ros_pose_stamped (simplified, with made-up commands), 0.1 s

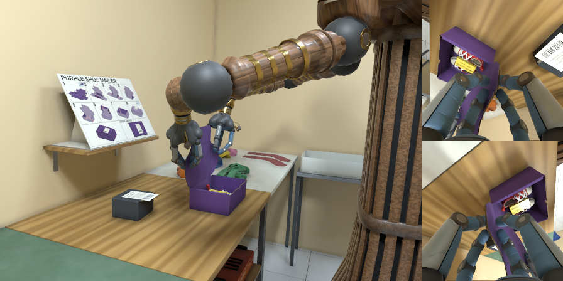R 605 -161 198, 7 39 -92, -25 90 36, 25, tips 0 -23 179, 21 0 178, 2 22 179, -22 0 179. L 601 140 200, 8 -38 -92, 23 91 -36, 25, tips 0 22 179, 21 0 178, 2 -22 179, -22 0 178. Base. Camera 80 1184 471, 37 -91 -16, -92 -38 3
right_pose: {position: {x: 0.6048, y: -0.1607, z: 0.1980}, orientation: {x: -0.118, y: 0.972, z: 0.192, w: 0.060}}
right_gripper: {position: 0.0250}
right_thumb: {thumb_x: 0.0000, thumb_y: -0.0226, thumb_z: 0.1790}
right_index: {index_x: 0.0211, index_y: -0.0001, index_z: 0.1785}
right_middle: {middle_x: 0.0019, middle_y: 0.0220, middle_z: 0.1788}
right_ring: {ring_x: -0.0216, ring_y: -0.0002, ring_z: 0.1788}
left_pose: {position: {x: 0.6012, y: 0.1397, z: 0.1996}, orientation: {x: 0.104, y: 0.974, z: -0.190, w: 0.062}}
left_gripper: {position: 0.0247}
left_thumb: {thumb_x: 0.0000, thumb_y: 0.0223, thumb_z: 0.1786}
left_index: {index_x: 0.0210, index_y: -0.0002, index_z: 0.1785}
left_middle: {middle_x: 0.0022, middle_y: -0.0220, middle_z: 0.1787}
left_ring: {ring_x: -0.0216, ring_y: 0.0001, ring_z: 0.1783}
base: {forward: 0.0000, left: 0.0000, turn_left: 0.000}

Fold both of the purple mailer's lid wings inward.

right_pose: {position: {x: 0.5970, y: -0.1587, z: 0.1975}, orientation: {x: -0.023, y: 0.978, z: 0.195, w: 0.077}}
right_gripper: {position: 0.0306}
right_thumb: {thumb_x: 0.0000, thumb_y: -0.0245, thumb_z: 0.1797}
right_index: {index_x: 0.0228, index_y: -0.0001, index_z: 0.1793}
right_middle: {middle_x: -0.0003, middle_y: 0.0264, middle_z: 0.1805}
right_ring: {ring_x: -0.0228, ring_y: -0.0002, ring_z: 0.1793}
left_pose: {position: {x: 0.5930, y: 0.1376, z: 0.2001}, orientation: {x: 0.013, y: 0.978, z: -0.193, w: 0.076}}
left_gripper: {position: 0.0317}
left_thumb: {thumb_x: 0.0000, thumb_y: 0.0242, thumb_z: 0.1791}
left_index: {index_x: 0.0235, index_y: -0.0002, index_z: 0.1789}
left_middle: {middle_x: -0.0008, middle_y: -0.0270, middle_z: 0.1807}
left_ring: {ring_x: -0.0234, ring_y: 0.0001, ring_z: 0.1788}
base: {forward: -0.0002, left: 0.0000, turn_left: 0.000}
